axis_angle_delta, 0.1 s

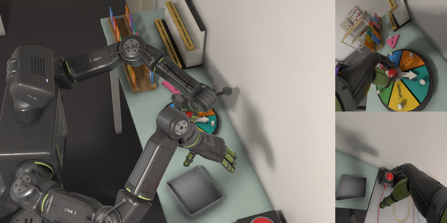R 534 -218 321, 0 0 -100, 100 0 0, 96, tips 15 -12 123, 21 106 124, 4 106 125, -13 107 122, -28 104 102. L 537 177 55, 0 1 -100, 41 -91 0, 21, tips 13 -29 124, 25 -64 125, 5 -65 125, -10 -43 56, -22 -42 51. Camera 340 -1017 1478, 6 65 -76, 100 -7 2

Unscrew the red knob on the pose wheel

right position: 0.0 0.0 0.0; rotation: -0.54 -0.83 0.14 0.1
left position: 0.0 -0.1 0.1; rotation: 0.01 0.11 0.99 2.6; thumb: 0.0 0.2 0.0; index: 0.0 -0.2 0.0; middle: 0.0 -0.2 0.0; ring: 0.0 0.1 0.0; little: 0.1 0.1 0.1
